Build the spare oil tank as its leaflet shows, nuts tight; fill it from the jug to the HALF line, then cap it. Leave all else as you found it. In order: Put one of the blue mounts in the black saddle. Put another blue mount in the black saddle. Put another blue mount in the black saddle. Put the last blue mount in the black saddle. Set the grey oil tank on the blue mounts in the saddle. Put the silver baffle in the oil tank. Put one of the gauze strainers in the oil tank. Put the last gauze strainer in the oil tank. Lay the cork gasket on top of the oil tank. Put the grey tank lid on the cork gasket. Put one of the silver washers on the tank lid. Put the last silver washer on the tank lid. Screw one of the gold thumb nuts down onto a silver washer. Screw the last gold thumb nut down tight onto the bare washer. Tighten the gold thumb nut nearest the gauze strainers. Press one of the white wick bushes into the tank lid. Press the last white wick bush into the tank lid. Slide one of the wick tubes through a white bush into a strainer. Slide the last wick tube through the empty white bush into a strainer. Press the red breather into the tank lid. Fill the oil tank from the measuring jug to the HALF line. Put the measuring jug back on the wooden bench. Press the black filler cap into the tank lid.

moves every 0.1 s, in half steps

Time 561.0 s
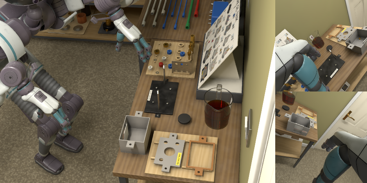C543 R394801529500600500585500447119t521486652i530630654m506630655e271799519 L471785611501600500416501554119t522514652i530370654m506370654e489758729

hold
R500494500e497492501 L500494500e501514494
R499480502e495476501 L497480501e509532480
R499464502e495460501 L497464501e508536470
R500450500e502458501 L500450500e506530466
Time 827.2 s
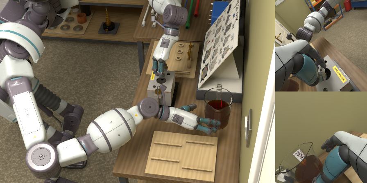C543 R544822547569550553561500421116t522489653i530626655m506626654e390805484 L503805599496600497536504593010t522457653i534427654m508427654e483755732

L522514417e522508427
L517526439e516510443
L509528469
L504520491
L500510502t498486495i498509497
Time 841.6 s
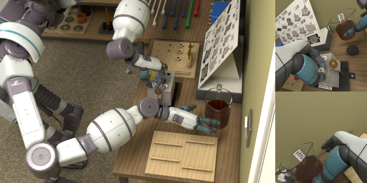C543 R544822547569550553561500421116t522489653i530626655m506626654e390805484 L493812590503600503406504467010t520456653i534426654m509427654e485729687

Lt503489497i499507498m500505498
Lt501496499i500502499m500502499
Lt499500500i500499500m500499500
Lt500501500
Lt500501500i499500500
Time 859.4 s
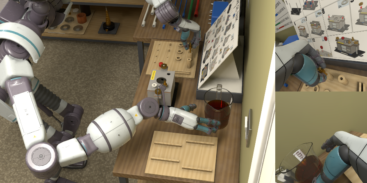C543 R544822547569550553561500421116t522489653i530626655m506626654e390805484 L538818662500600500413500451011t521459653i534426655m509432655e471733750

Lt501486496i499506498m500503497
Lt501488497
L500496500t501489497i499507498
L500472500m499504499
L500444500
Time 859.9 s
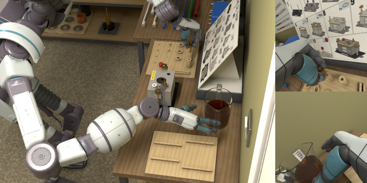C543 R544822547569550553561500421116t522489653i530626655m506626654e390805484 L538817662499600500413500451007t521456653i534426655m509432654e471733750

L500428500t501488496m500504498e487468505
L498432500i499508497e486464503
L500452500t501487496i499509497m500504498e492480502
L500478500i498509497e496490501
L502496500t501486496m499505498e498498502
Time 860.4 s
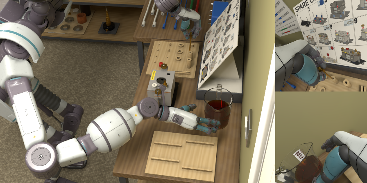C543 R544822547569550553561500421116t522489653i530626655m506626654e390805484 L538803662500600500413500451006t521456653i534427655m509433654e468727751

L502498500i498509497
L500500500
Lt502485495i498510497
L498494498
L496458493
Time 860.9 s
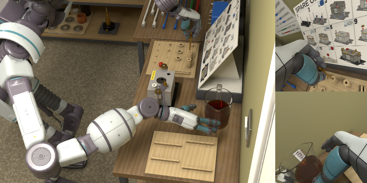C543 R544822547569550553561500421116t522489653i530626655m506626654e390805484 L538802662499600500413500451005t521455653i534426655m508433654e468727751

L490422482e491462490
L472418457502502498500e497456476
L453442431502504498500e507460459
L444472414502504500500e517470447
L444488408500504500500e520472436
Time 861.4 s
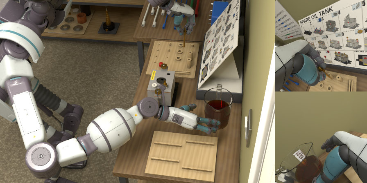C543 R544822547569550553561500421116t522489653i530626655m506626654e390805484 L530787650501600500412501453005t521455653i534426655m508433654e469718744

L442498409500504500500
L442494407500504500500
L438494408500504500500e521482423
L440496407500504500500e517476420
L440496407500504498500e514476417
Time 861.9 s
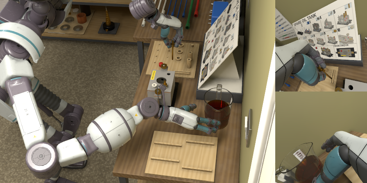C543 R544822547569550553561500421116t522489653i530626655m506626654e390805484 L514786624502600500410502456005t521455653i534426655m508433654e474712725

L440496407500504500500e515486414
L442494409500504500500e511484413
L442496409500504500500e508484410
L440496409500506498500e504486409
L441498411i498511496m500504498e502490409
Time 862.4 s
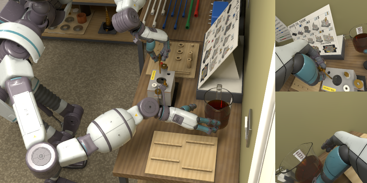C543 R544822547569550553561500421116t522489653i530626655m506626654e390805484 L499785600504600500408504460005t521455653i534426655m508433654e477708702

L450508425500504500500
L464518443
L481522470
L494518491
L500510502
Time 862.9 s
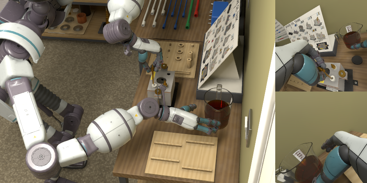C543 R544822547569550553561500421116t522489653i530626655m506626654e390805484 L492789590504600501408503461005t521455653i534426655m509433654e477709688

L500504502
hold
hold
hold
hold
L502502502500500498500
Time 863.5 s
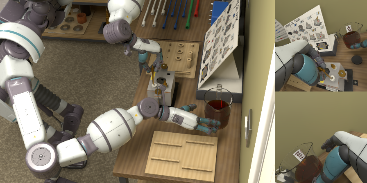C543 R544822547569550553561500421116t522489653i530626655m506626654e390805484 L492789590503600500408503461005t521455653i534426655m509433654e478710689

L503504503497500497500
L503508503
L502510502
L500512500
L500514500
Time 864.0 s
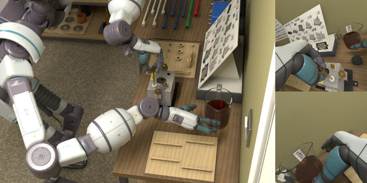C543 R544822547569550553561500421116t522489653i530626655m506626654e390805484 L493791590505600499408504461005t521455653i534426655m509433654e478711689

L500512500i498512496m500503499
L500508500
L500504500
hold
hold
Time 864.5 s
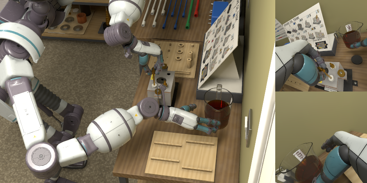C543 R544822547569550553561500421116t522489653i530626655m506626654e390805484 L493793590505600499408504461005t521455653i534427655m509432654e479712689

hold
L500524500e501502494
L500548500
L500562500
L500560500
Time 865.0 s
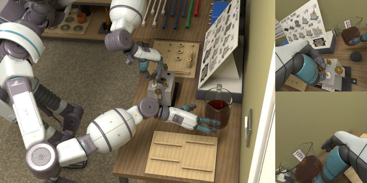C543 R544822547569550553561500421116t522489653i530626655m506626654e390805484 L493803590505600499408504461005t521455653i534427655m509432654e480715687

L500550500
L500538500500500498500
L500522500
L500512500
L500504500
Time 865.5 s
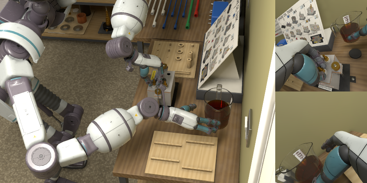C543 R544822547569550553561500421116t522489653i530626655m506626654e390805484 L493810590506600499408505461005t521455653i534427655m509433654e482720686

hold
hold
Lt501493498i498506498m500502500
Lt500499500i500501500m500500501
Lt500501500i500499500m500499500
hold
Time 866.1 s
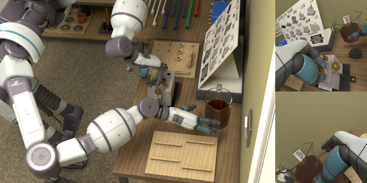C543 R544822547569550553561500421116t522489653i530626655m506626654e390805484 L493810590506600499408505461008t521457653i535426655m509433654e482720686

Li500499500m500498500
Lt500500499i500499500
Lt500504500i500495500m500493501
Lt500507500i499494499m500487501
Lt500505500i499497499m500486501
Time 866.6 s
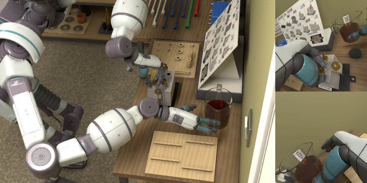C543 R544822547569550553561500421116t522489653i530626655m506626654e390805484 L493810590506600499408505461014t521460653i534422655m509429653e482720686

Lt500502500i499500500m500493500
L504488516t500502500i500499500m500498500e495486515
L507468541500498502500e492474545
L510462572500496502500i500499500e491474576
L514476595500494502500e491484596
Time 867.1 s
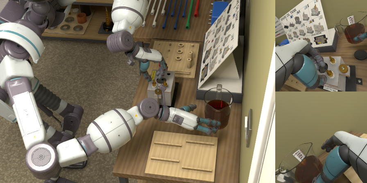C543 R544822547569550553561500421116t522489653i530626655m506626654e390805484 L494805598505600499409504460026t521465653i534419654m509418654e481717694

L516492607500494502500e492498607
L519494609501494504500e486498610
L517496609501494504500e480498611
L517496609501494504500e476502610
L517496609e471508607
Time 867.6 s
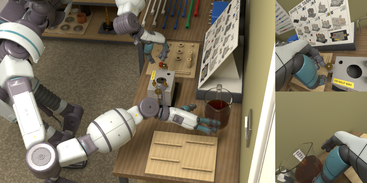C543 R544822547569550553561500421116t522489653i530626655m506626654e390805484 L498804625503600499411502455026t521465653i534419654m509418654e477716722

L517496609502494502500e467508608
L516508605503494503500e467516598
L515530593501494504500e472526584
L512554569e485536559
L507574539e502542526
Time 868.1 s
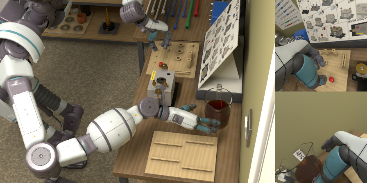C543 R544822547569550553561500421116t522489653i530626655m506626654e390805484 L501807649500600499412500452026t521465653i534419654m509418654e469722746

L504586516e516546498
L502592502e523546484
L500574500e519536483
L498540500
L500512500
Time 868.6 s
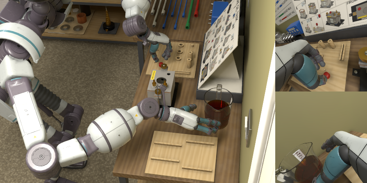C543 R544822547569550553561500421116t522489653i530626655m506626654e390805484 L502827652500600500413500452026t521465653i534419654m509418654e473731745

hold
hold
L500500500
hold
L498508500
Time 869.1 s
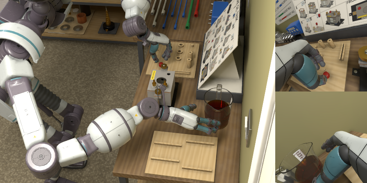C543 R544822547569550553561500421116t522489653i530626655m506626654e390805484 L502828652500600500413500452026t521465653i534419654m509418654e473732745

L496520499
L496532499
L500534500500498500500
L500528500
L500518500e505504493
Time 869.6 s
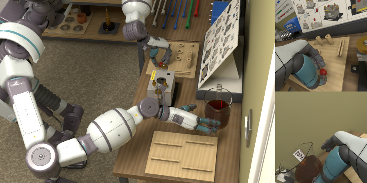C543 R544822547569550553561500421116t522489653i530626655m506626654e390805484 L501834652500600500413500451026t521465653i534419654m509418654e475736743

hold
L500502500
hold
Lt500498500i500503500m500503500
Lt500496500i500504500m500504500
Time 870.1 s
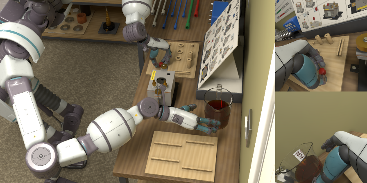C543 R544822547569550553561500421116t522489653i530626655m506626654e390805484 L501836652500600500413500451023t521464653i534420654m509420654e476736743

Li500505500m500504500
Lt500497500i500505500m500504500
Lt500497500i500505500m500504500
Li500505500m500504500
Lt500502500i500499500m500504500
